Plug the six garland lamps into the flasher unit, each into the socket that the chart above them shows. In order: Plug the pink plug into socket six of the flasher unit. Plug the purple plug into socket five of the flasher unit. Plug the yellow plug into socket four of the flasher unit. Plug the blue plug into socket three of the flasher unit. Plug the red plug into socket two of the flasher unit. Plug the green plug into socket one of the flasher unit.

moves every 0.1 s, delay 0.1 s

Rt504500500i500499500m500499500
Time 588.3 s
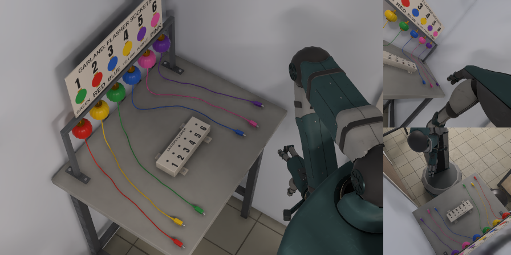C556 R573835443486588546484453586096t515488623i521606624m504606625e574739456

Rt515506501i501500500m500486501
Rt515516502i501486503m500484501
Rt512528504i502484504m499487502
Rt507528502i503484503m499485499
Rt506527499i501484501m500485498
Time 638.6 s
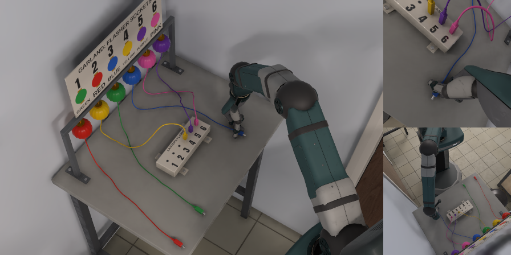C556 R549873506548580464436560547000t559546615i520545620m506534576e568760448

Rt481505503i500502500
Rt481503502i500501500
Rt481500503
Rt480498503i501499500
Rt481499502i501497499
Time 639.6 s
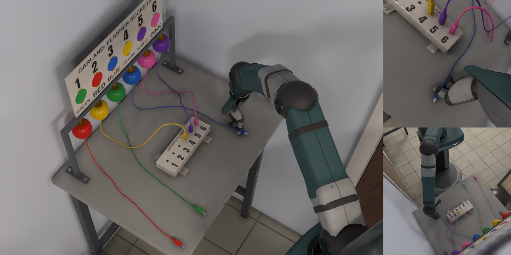C556 R549873506548580464436560547000t542546618i521545620m506534576e568760448

hold
hold
R499493500
R497485498501500500500
R494477495506502502500
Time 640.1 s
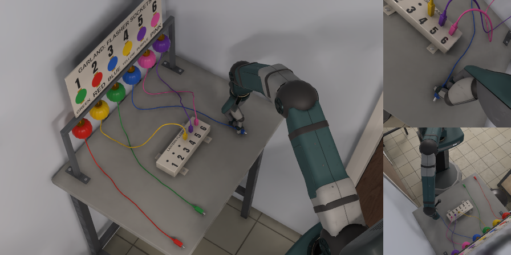C556 R549871506548580464436560547000t542547618i520546620m506534576e568760448

R491472491513504505500
R484467486519506508500
R478467481522506511500
R472470478523505513500
R468475477522504515500
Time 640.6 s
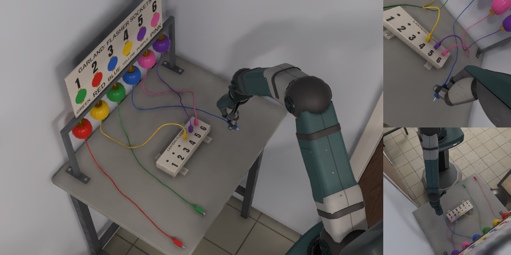C556 R539855499532594490434530569000t541547618i520546620m506534576e569735430

R465480477521503517500
R465485477520503518500
R465491478519502520500
R466495480518501521500
R468500484518501522500
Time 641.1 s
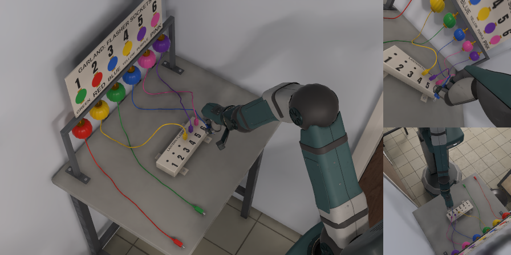C556 R522848490503598521435486574000t541547618i520546620m506534576e568727419

R471504486517501523500
R475508489515501523500
R478511493515501524500
R481515496515501525500
R485517498514500524500
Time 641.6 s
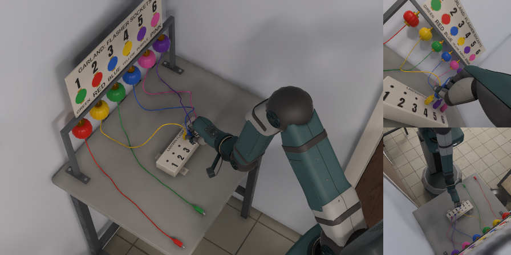C556 R508850486466581548452441565000t541547618i520546620m506534576e557736424

R488517499511500520500
R491517501508500515500
R492516503505499509500
R493515504
R496509503
